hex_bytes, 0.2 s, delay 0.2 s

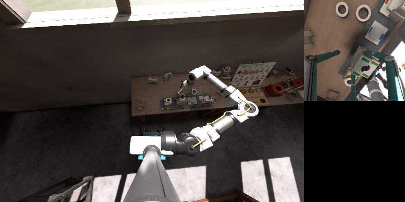R 288 900 432, -6 100 0, 9 1 -100, 91, tips 0 -61 199, 42 19 201, -44 20 201. Base. Camera 1060, -1 93 36, 100 1 0

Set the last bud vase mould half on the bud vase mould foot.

80480583B80080080090A800800800800800800800800800800800800
